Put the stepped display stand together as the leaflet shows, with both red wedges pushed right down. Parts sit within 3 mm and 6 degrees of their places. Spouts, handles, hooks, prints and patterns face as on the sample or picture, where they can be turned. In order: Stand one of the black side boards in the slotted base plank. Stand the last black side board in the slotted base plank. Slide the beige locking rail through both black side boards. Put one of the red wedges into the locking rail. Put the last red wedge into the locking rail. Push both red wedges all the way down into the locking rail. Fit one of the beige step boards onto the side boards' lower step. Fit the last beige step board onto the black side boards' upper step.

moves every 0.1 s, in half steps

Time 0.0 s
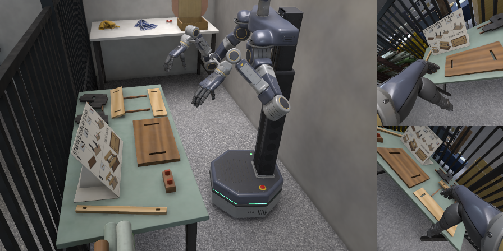C533 R483671672497599487416491446096t515488623i521606624m504606625r487607622l472604602e538682730 L518664562487599502581509558096t515512623i521394624m504394625r487393622l472396602e598663543

R501498502 L501498502
B502499503
B509498512
R501500502 B518497525
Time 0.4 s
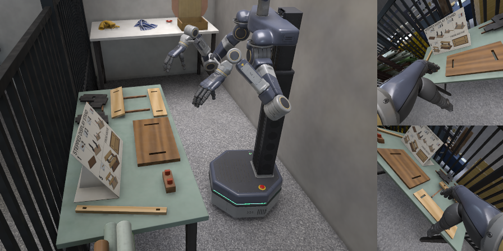C533 R481670669497599486418490444096t515488623i521606624m504606625r487607622l472604602e536682729 L518664560487599502579509560096t515512623i521394624m504394625r487393622l472396602e598663543

B527495537
L496502501 B536494547
B543493556
B548492564
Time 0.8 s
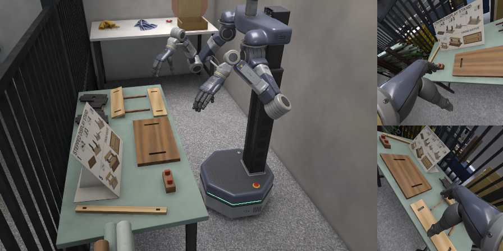C533 R464671652500599486427491432096t515488623i521606624m504606625r487607622l472604602e512682721 L517664550487599500569509572096t515512623i521394624m504394625r487393622l472396602e599663545

B552492571
B555492575
B557492577
B557492576
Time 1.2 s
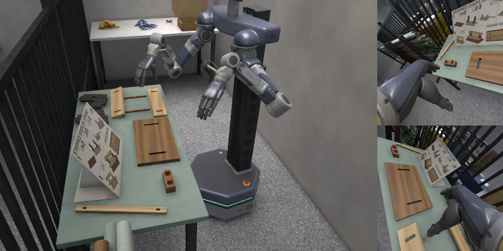C533 R444671622503599487444491418096t515488623i521606624m504606625r487607622l472604602e477682700 L520664535487599497551509586096t515512623i521394624m504394625r487393622l472396602e601663548

B555492574
B552492571
B548492565
B542493557
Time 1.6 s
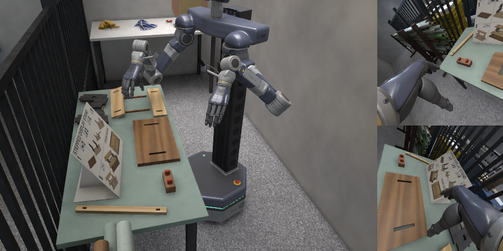C533 R433671591506599488463491408096t515488623i521606624m504606625r487607622l472604602e448682674 L525664522488599495532509594096t515512623i521394624m504394625r487393622l472396602e602663552

B535494548
B527495538
B519496526
B510498513
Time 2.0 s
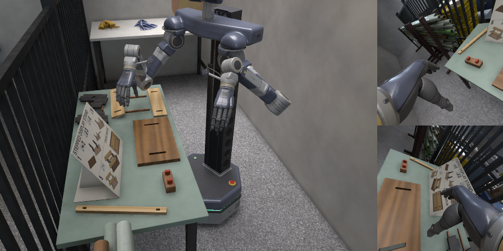C533 R430671575507599489472491404096t515488623i521606624m504606625r487607622l472604602e434682657 L528664516489599494522509597096t515512623i521394624m504394625r487393622l472396602e602664555

hold
hold
R497500508500504500500r500498500l500499501 B500500500
R488506513500510500500t500505502i500497501m500498500
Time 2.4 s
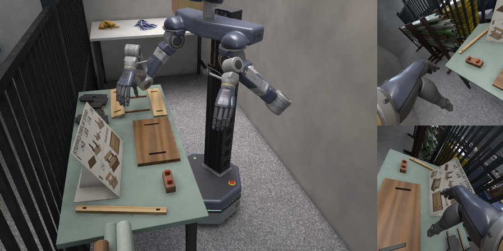C533 R430671577507599488470491405096t515488623i521606624m504606625r487606622l472604603e434682656 L529664516488599493522509597096t515512623i521394624m504394625r487393622l472396602e602663555

R477510525499520498500t500502501i500498501
R471514536499528498500t500507502i500496501m500498500
R467514545499532498500t500499500i500501500
R466516549499536498500
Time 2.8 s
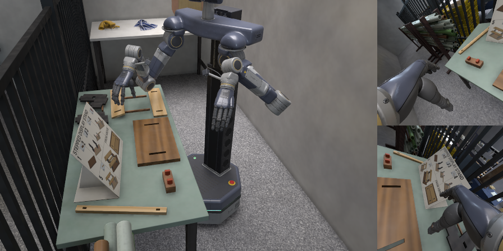C533 R423674584505599486451490413096t515492624i521601626m504604625r488605622l472603603e437686660 L529664516489599493522509597096t515512623i521394624m504394625r487393622l472396602e602663554

R464516550500538497500i500504499
R463518549502536499500
R461518547502536499500
R464516547499538498500
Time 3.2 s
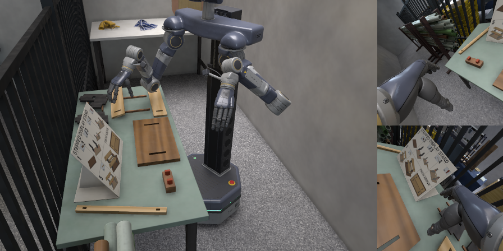C533 R415678594503599485428491431096t515490624i521604625m504604625r487605622l472603603e443691665 L529664516489599493522509597096t515512623i521394624m504394625r487393622l472396602e602663554

R463516549499538498500
R463516549500536500500
R463518549502536499500
R464518547500536497500
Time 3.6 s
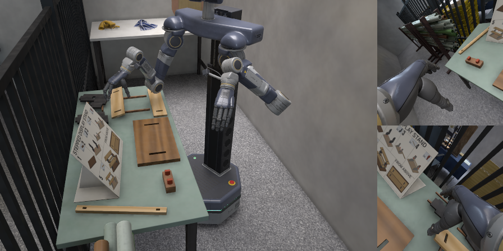C533 R407682604500599484412492453096t515490624i521604625m504604625r487605622l472603603e449694669 L529664516489599493522509597096t515512623i521394624m504394625r487393622l472396602e602663554

R463516549499538498500
R463516549500538500500e515506514
R464518547500536500500
R464518547500536497500
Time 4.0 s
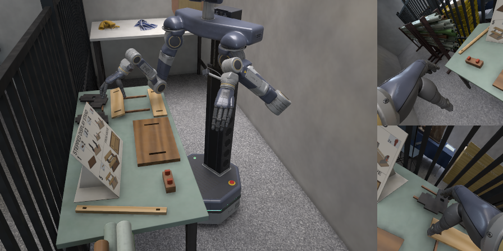C533 R399686614496599484402493480096t515490624i521604625m504604625r487605622l472603603e453696671 L529664516489599493522509597096t515512623i521394624m504394625r487393622l472396602e602663554

R463516549500538497500
R461516547499538498500
R463518546499536498500
R464518547500536500500
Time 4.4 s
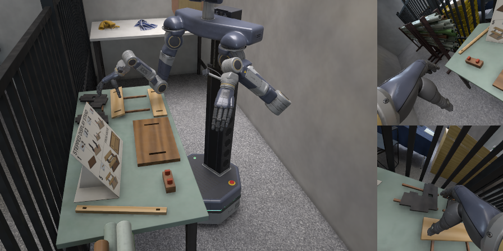C533 R390690624494599485400495508096t515490624i521604625m504604625r487605622l472603603e455696672 L529664516489599493522509597096t515512623i521394624m504394625r487393622l472396602e602663554

R463516549500538500500
R463516549500538497500
R463516549500538497500
R464518547500536500500
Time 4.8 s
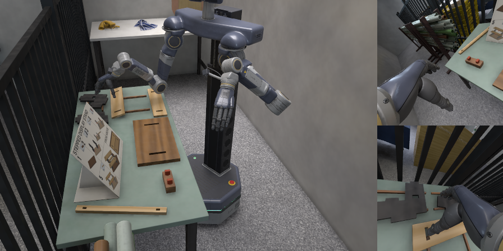C533 R383693633491599487406496533096t515490624i521604625m504604625r487605622l472603603e454696672 L529664516489599493522509597096t515512623i521394624m504394625r487393622l472396602e602663554

R463518546500536500500
R463516546499538498500e480492504
R463516546499538498500
R463516549499536498500
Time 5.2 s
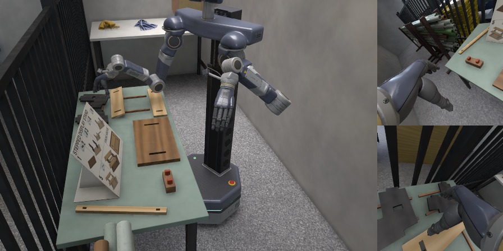C533 R373698644489599489420498561096t515490624i521604625m504604625r487605622l472603603e451695672 L529664516489599493522509597096t515512623i521394624m504394625r487393622l472396602e602663554

R463516549500536497500
R464516547502538499500
R463518546500538500500
R463518546499536498500
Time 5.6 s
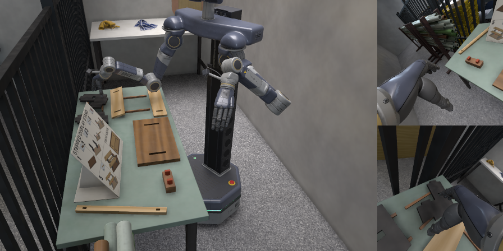C533 R365701655488599492441499581096t515490624i521604625m504604625r487605622l472603603e446692672 L529664516489599493522509597096t515512623i521394624m504394625r487393622l472396602e602663554

R463516546499536498500
R463516549500538500500
R464516547500536500500
R463516546499536498500
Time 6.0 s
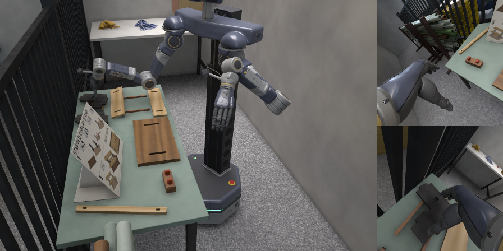C533 R357705665487599495465500594096t515490624i521604625m504604625r487605622l472603603e439688670 L529664516489599493522509597096t515512623i521394624m504394625r487393622l472396602e602663554

R463516546500538497500
R464516544500536497500
R467516542500534500500
R470512539500530500500
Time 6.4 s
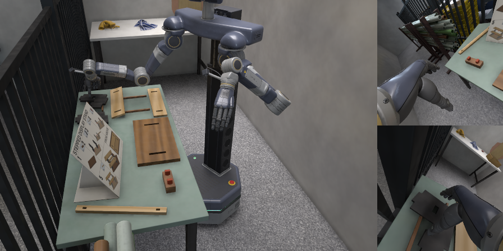C533 R349709674488599499491500600096t515490624i521604625m504604625r487605622l472603603e431682669 L528664516489599493522509597096t515512623i521394624m504394625r487393622l472396602e602663554

R478508527500522500500
R486504517500514500500
R495502510
hold
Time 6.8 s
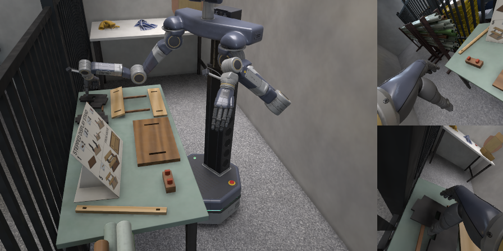C533 R346710677488599500500501600096t515490624i521604625m504604625r487605622l472603603e426678668 L528664516489599493522509597096t515512623i521394624m504394625r487393622l472396602e602663554

hold
hold
hold
R502506499
R502516499498500501500
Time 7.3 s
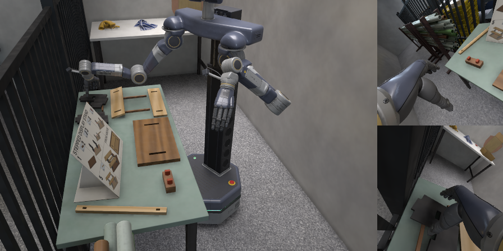C533 R346711677488599500500501600096t515490624i521604625m504604625r487605622l472603603e427678668 L529664516489599493522509597096t515512623i521394624m504394625r487393622l472396602e602663554

R502526499e502504506
R502534499
R503534500
R502530499
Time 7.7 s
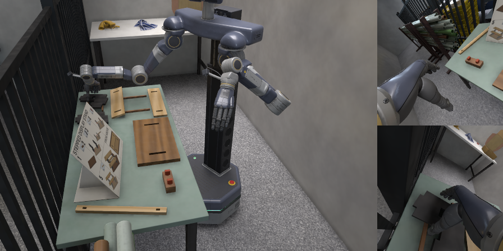C533 R346718677488599499500501600096t515490624i521604625m504604625r487605622l472603603e428679669 L528664516489599493522509597096t515512623i521394624m504394625r487393622l472396602e602663554

R501520502
R501510502
R501504502
hold
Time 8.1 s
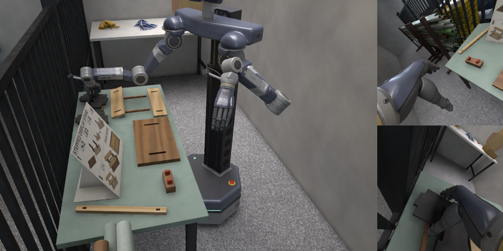C533 R346721677488599499500501600096t515490624i521604625m504604625r487605622l472603603e428680669 L529664516489599493522509597096t515512623i521394624m504394625r487393622l472396602e602663554

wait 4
R501496502
hold
hold
hold
Rt500507501i500492501m500492500r500492500l500495502
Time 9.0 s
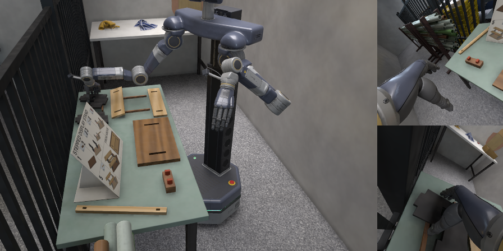C533 R346720677488599499500501600096t515490624i521604625m504604625r487605622l472603603e428680669 L529664516489599493522509597096t515512623i521394624m504394625r487393622l472396602e602663554

Ri500489501m500488500r500488500l500493504
Rt500506500i500490500
Rt500504500i500502499l501495503
Rt500508501i500499500m500499500r500496500l501495502
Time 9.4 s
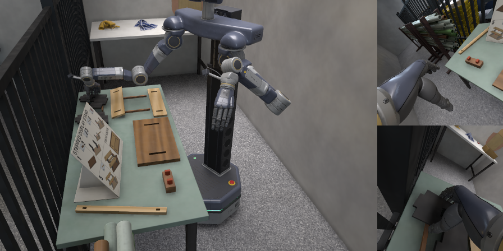C533 R346721677488599499500501600083t515496624i521594626m504594625r488594622l472596607e428680669 L528664516489599493522509597096t515512623i521394624m504394625r487393622l472396602e602663554

Rt501526502i500490501m500495500r500497500
Rt501542498i499479501m500490499r500495500
Rt501543497i499479501m500488499r500493500
R501496502t500542495i500478500m500486499l499501500
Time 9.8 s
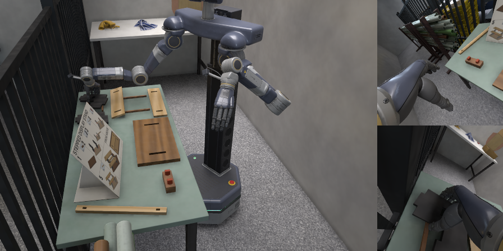C533 R346720677488599499500501600079t516500625i520594626m504594625r487594621l473590609e428680669 L529664516489599493522509597096t515512623i521394624m504394625r487393622l472396602e602663554

R501490502i500477500
R503478500498500501500t500543495i500476500m501485499r501492500
R503466500497498503500i500477500
R503458503493494504500t499542495m501486499
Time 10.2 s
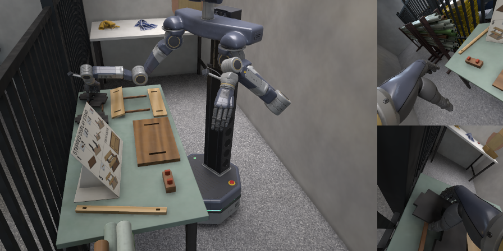C533 R346717677487599498499502600079t516500625i521594626m504594625r487594621l472591609e428680669 L528664516489599493522509597096t515512623i521394624m504394625r487393622l472396602e602663554

R504454505490490506500
R504454505489488509500
R503460503488486511500
R503468503488488511500t499541496i500478500
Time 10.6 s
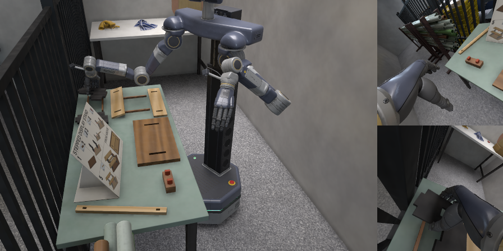C533 R346707677481597489490510599079t516500625i521594626m504594625r487594621l472591609e431682672 L529664516489599493522509597096t515512623i521394624m504394625r487393622l472396602e602663554

R503478503490492506500
R501486502494494502500
R501492502498498501500
R501496502
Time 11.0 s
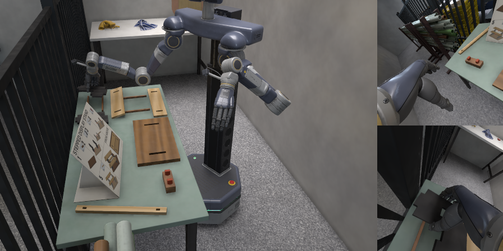C533 R346704677478596483486514598079t515500625i521594626m504594625r487594621l472591609e432683673 L528664516489599493522509597096t515512623i521394624m504394625r487393622l472396602e602663554

hold
hold
B500502500
B499509500
B497519500
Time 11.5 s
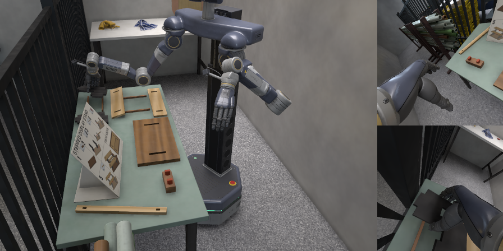C533 R347705676478596483486514598079t515500625i521594626m504594625r487594621l472591609e433683672 L529664515489599493522509597096t515512623i521394624m504394625r487393622l472396602e603663553

B496529500
B495539500
B493547501
B492553501
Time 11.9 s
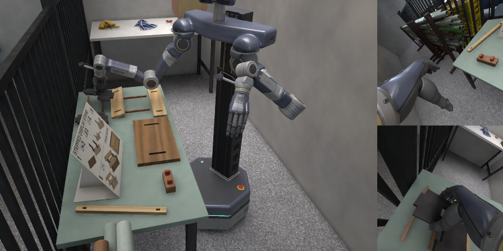C533 R362704663478596483486514598079t515500625i521594626m504594625r487594621l472591609e446683661 L544664503489599493522509597096t515512623i521394624m504394625r487393622l472396602e616664544

B492558500
B491563500
B490566500
B491567500
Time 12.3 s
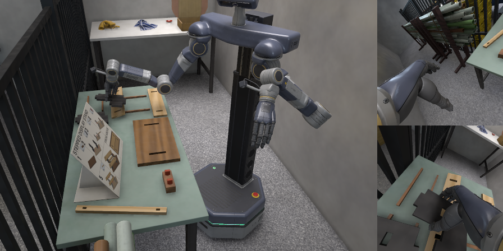C533 R384704646478596483486514598079t515500625i521594626m504594625r487594621l472591609e467683644 L566664485489599493522509597096t515512623i521394624m504394625r487393622l472396602e637663526

B491566500
B491564500
B491561500
B492557500
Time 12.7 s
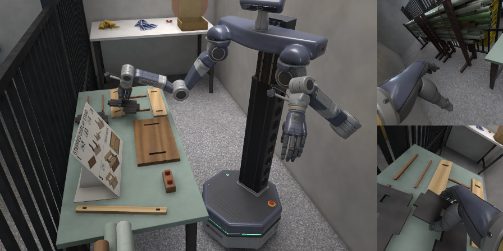C533 R405704628478596483486514598079t515500625i521594626m504594625r487594621l472591609e489683626 L588664467489599493522509597096t515512623i521394624m504394625r487393622l472396602e659663508

B493550501
R500500503 B494542500
B495534500
B497525500
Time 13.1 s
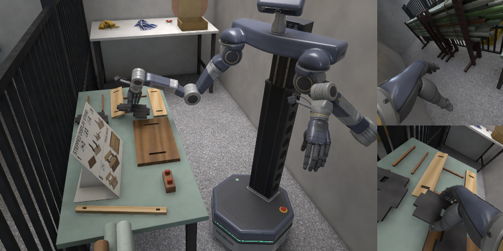C533 R419704616478596484486513598079t515500625i521594626m504594625r487594621l472591609e504683614 L602664456488599494522509597096t515512623i521394624m504394625r487393622l472396602e674663496

B498515500
hold
hold
hold
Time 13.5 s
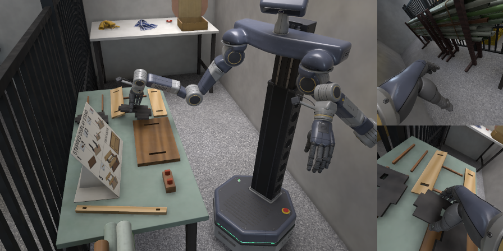C533 R421704615478596483486514598079t515500625i521594626m504594625r487594621l472591609e507683611 L603664455489599493522509597096t515512623i521394624m504394625r487393622l472396602e677663493

hold
hold
R504494499
R505490496497498503500
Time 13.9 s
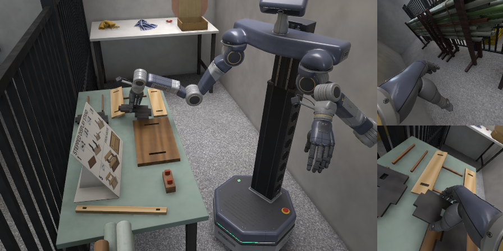C533 R421704615478596483485514598079t515500625i521594626m504594625r487594621l472591609e507683611 L604664455489599493522509597096t515512623i521394624m504394625r487393622l472396602e677663493

R506484495494494505500
R509474489488488508500
R511462482484484512500
R514454477479480516500
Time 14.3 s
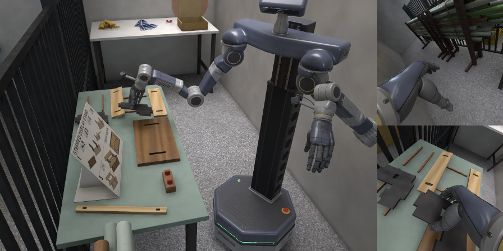C533 R422697611473592472475522594079t515500625i521594626m504594625r487594621l472591609e509685612 L603664455489599493522509597096t515512623i521394624m504394625r487393622l472396602e677663493

R516452473478478517500
R516452473479478518500
R516456470479478518500t499540496i499479500r501492501
R517466464476476518500
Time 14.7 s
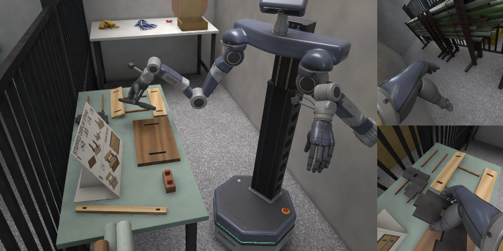C533 R425687604467581452456531584079t515500625i521594626m504594625r488594621l472591609e513688612 L604664455489599493522509597096t515512623i521394624m504394625r487393622l472396602e677663493

R520476462476476518500
R523488456478478517500
R523496451478478517500
R523500448476478518500
